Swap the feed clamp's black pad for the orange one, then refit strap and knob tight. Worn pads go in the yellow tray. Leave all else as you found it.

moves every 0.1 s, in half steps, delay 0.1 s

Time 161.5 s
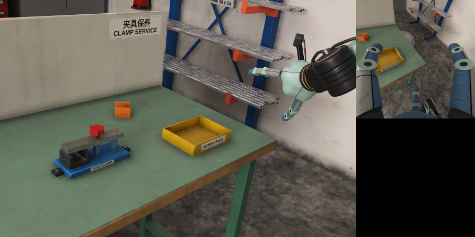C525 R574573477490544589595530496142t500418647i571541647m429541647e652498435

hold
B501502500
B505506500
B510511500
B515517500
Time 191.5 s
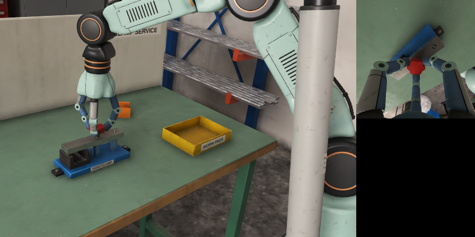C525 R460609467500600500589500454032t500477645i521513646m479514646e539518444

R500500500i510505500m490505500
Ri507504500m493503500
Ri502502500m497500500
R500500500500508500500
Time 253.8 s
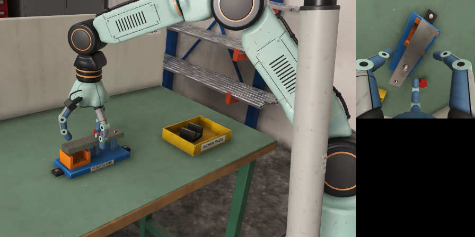C525 R455615468501600500430501572089t500442646i543525647m457525647e533523445

R501478502502498499500
R501472504502492499500
R501472512500478500500t500501500
R502476521498464501500t500506500i495497500m505497500
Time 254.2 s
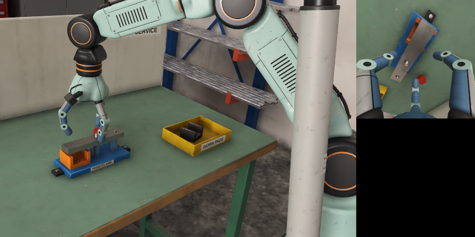C525 R456611469501600501428501570084t500450646i543525647m457525647e534522445

R502484532498444501500t500512500i490494500m510494500
R503494541500428500500t500512500i490494500m510494500
R501500545500422500500t500511500i490494500m511494500
R502502547498418501500t500507499i491495498m510495498
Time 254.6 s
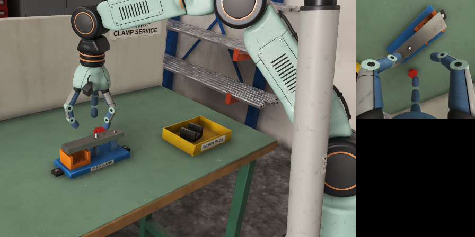C525 R456607476501600500404501529063t500461647i535520647m465520647e534523448

R504508545498416501500t500504500i496498500m504498500
R505514547500416500500t500509498i489494497m511494497
R502520547501416502500t500517495i480489492m520488492
R502528547501418502500t500499501i501501501m499501501
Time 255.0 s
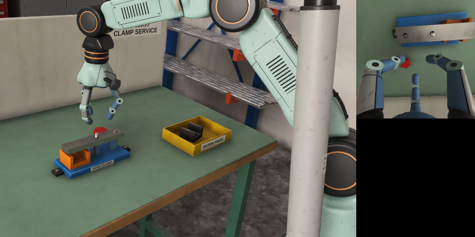C525 R457609487500600500406500467043t500469646i526515645m474515646e533526452

R503532544500420500500t500493502m492504502
R502532539500430500500
R502532528501448502500
R502526518501466502500t500499500
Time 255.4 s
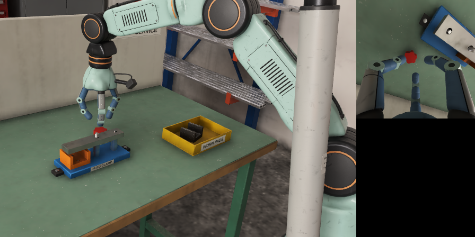C525 R457616496500600500438500421049t500466647i528516647m472516646e531531457

R501518509500482500500
R499510503
R500504500
hold
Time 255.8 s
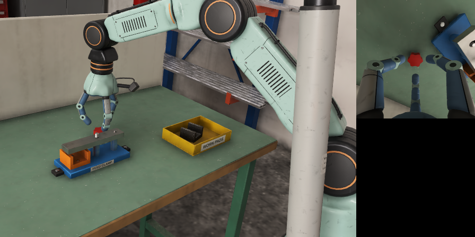C525 R458620498500600500448500415051t500466647i529517647m471517646e530532458

hold
R500504500500502500500
R501510502500504500500
R501518502500504500500
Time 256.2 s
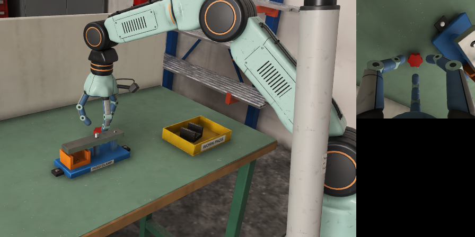C525 R458620498500600500447500415051t500466647i529517647m471517646e530532458

R500522500500504500500
R498524501
R498520501500502500500t500506500i494497500m505498500
R501514502t500512500i489493500m510495500
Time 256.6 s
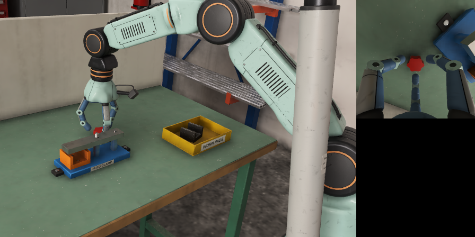C525 R458626498500600500445500417050t500467647i528517647m471517646e529534459

R500506500t500512500i489493500m510495500
R500502500t500510500i495497499m510494500
Rt500502500i498499499m504497500
Rt500506498i491495496m507496497
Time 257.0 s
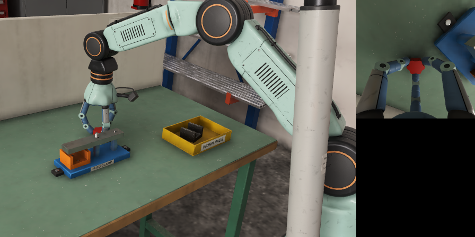C525 R458626498500600500445500417031t500477647i521512647m479513647e529534459

Rt500516492i478487488m519489489
Rt500520489i473484484m524486485
Rt500520489m524486485
Rt500520490i473484484m524485485
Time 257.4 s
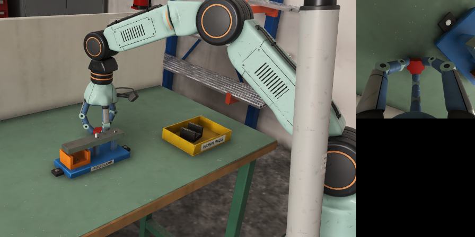C525 R458627498500600500445500417028t500479646i519511646m480512646e529534459

Rt500520490i473484483m525485485
Rt500521489i472484482m526484483
R500496500t500522489i472483482
R501490497500496500500i471483481m527484482
R501480487500482500500t500523488
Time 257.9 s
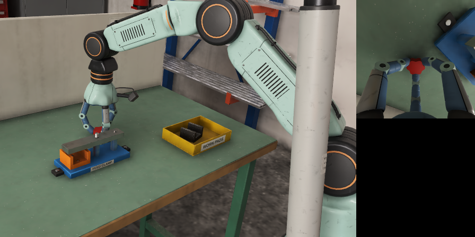C525 R458626498500600500445500417028t500479646i519511646m480512646e529534459

R502472477500466500500i470482480m528483481
R504464466500448500500t500524487i469482479
R504460456500430500500m529483480
R504458449500420500500t500526486i467481477m531482478
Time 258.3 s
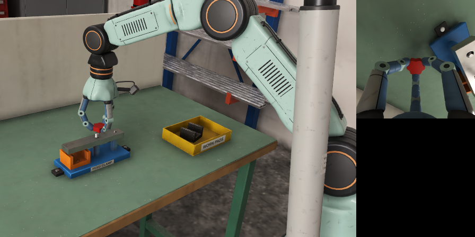C525 R458619492500600500474500403028t500479646i519511646m480512646e532528454

R504456445500414500500t500526485i466480475m532481477
R505456443500414500500
R505456443497412499500
R504458445497414499500
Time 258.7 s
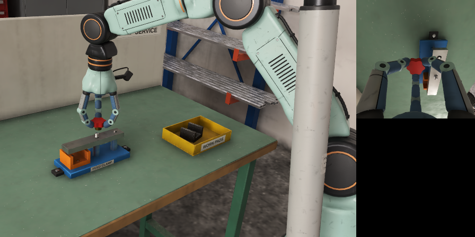C525 R459611481500600501531501405027t500479646i519511646m480512646e536522449

R503462447500418500500
R503474455500428500500
R504488466500444500500
R503504479499464498500
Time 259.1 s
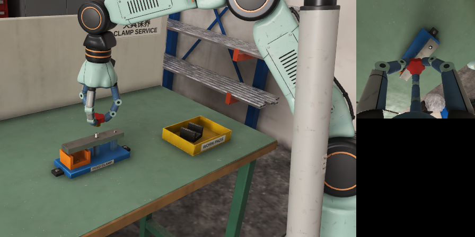C525 R460603469500600500583500444027t500479646i519511646m480512646e540517444

R502512489499482498500
R499512496
R499508498498498501500
hold
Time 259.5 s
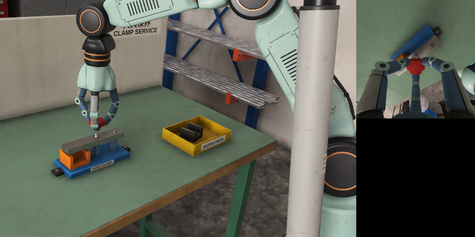C525 R460605467500600500589500455027t500479646i519511646m480512646e540517443

hold
hold
R500502500
hold
R501502502
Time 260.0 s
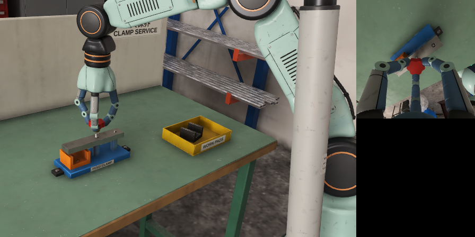C525 R460605467500600499590500456027t500479646i519511646m480512646e540517443

R501504502
R501506502
R500508500
R500510500
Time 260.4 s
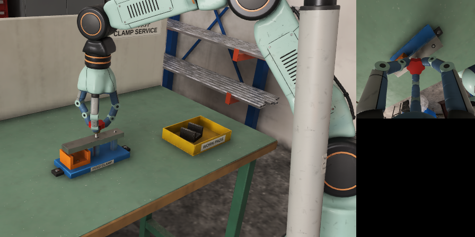C525 R460606467500600499590500456027t500479646i519511646m480512646e539517444

R500510500
R500508500
R500504500
Ri467479476m533481476
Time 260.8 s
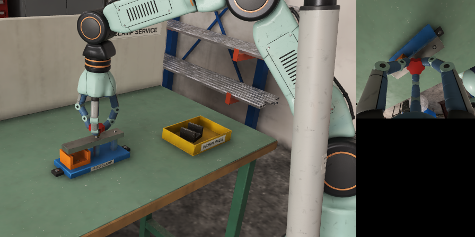C525 R460608467500600499590500456027t500479646i519511646m480512646e539518444

hold
hold
R501502502500534500500
R501502502502568499500
R500502500502588499500
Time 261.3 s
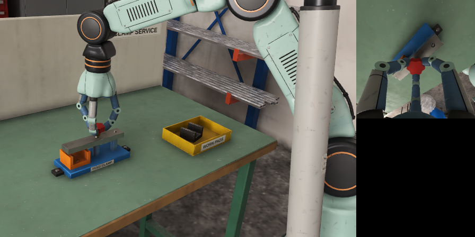C525 R460608467500600500580500441027t500479646i519511646m481512646e539517444

R500502500500604500500
R500502500500610500500
R500502500500610500500
R498502501500608500500
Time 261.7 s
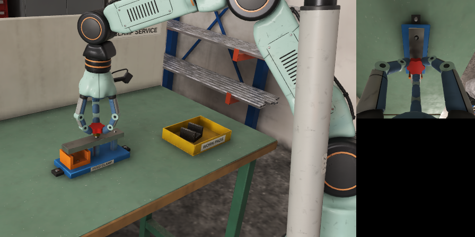C525 R460608467500600500506500400027t500479646i519510646m481512646e539517444

R498502501500610500500
R498502501502608499500
R498502501502608499500i465482476m530479477
R498502501500610500500
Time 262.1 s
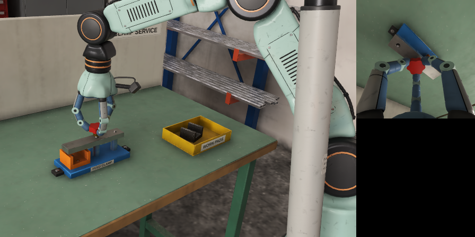C525 R460608467500600500438500422027t500479646i520510646m482513645e539517444

R498502501500608500500
R498502501500610500500
R498502501500610500500
R498502501500610500500
